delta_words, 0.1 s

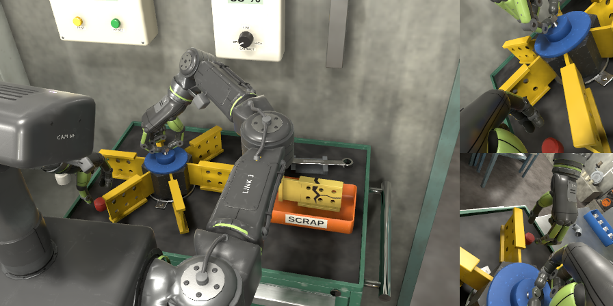R -193 691 903, 0 100 1, -96 1 -28, 5, tips 18 32 107, 18 60 109, 6 45 63, -11 43 56, -22 42 51. L -350 745 835, 0 100 1, -41 1 -91, 43, tips 15 -18 125, 24 -76 125, 6 -76 125, -10 -40 66, -21 -39 59. Base. Camera 1762, -4 62 79, 100 6 0

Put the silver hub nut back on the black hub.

R right 2 down 4 away 1 cw 6 close 5t500508496i502489494m500500500r500499500l500500500 L right 0 tipaway 0 open 1t500501500i500499500m500500500r500500500l501500500 B500500500
